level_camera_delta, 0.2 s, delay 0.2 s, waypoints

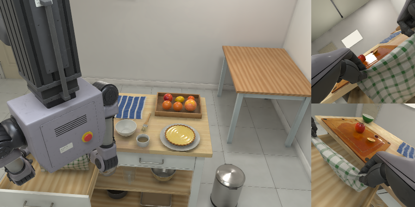R -464 1248 1231, -20 96 -18, -31 12 94, 0, tips 14 42 124, 21 55 127, 5 59 123, -12 43 56, -28 40 51. L -707 1241 1208, 15 83 53, -12 55 -82, 2, tips 13 -42 124, 21 -55 127, 5 -61 124, -12 -43 56, -28 -40 51. Base. Camera 1452, 1 58 81, 100 -2 0

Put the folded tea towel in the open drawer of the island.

R502517477491498500499t504519492i499483493m500496498r500499501l500499501 L503516476491499500498t505479491i499516494m500507496r500501501l500501500 B500500500
